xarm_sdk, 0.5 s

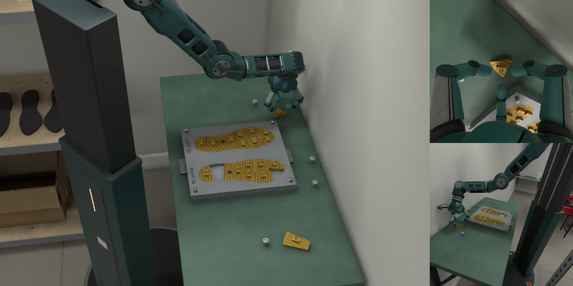R 522 -145 40, -1 0 -100, -57 -82 1, 38, tips 0 -27 137, 24 14 137, -24 14 137. Base. Camera -733 -1008 1339, 52 49 -70, 68 -73 0
arm.set_servo_cartesian([521.9, -145.1, 39.7, 179.6, 0.4, -34.5])
arm.set_gripper_position(220)
arm.move_thumb(0.0, -27.1, 136.5)
arm.move_index(23.9, 13.8, 136.7)
arm.move_middle(-23.9, 13.8, 136.7)
base.move(0.0, 0.0, 0.0)

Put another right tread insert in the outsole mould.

arm.set_servo_cartesian([522.8, -146.0, 34.0, 180.0, -0.2, -34.5])
arm.set_gripper_position(222)
arm.move_index(24.7, 13.7, 136.7)
arm.move_middle(-23.7, 13.9, 136.7)
